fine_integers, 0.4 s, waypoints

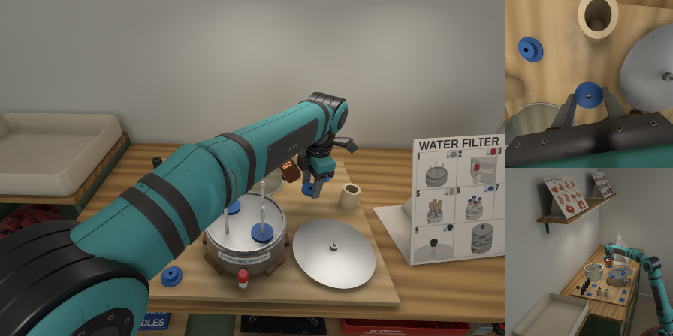R 562 -613 85, 0 0 -100, -100 -5 0, 47. Camera 65 -326 573, 77 -19 -61, -23 -97 1
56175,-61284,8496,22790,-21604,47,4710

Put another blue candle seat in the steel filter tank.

51888,-49788,21009,25554,-18281,-8,3927
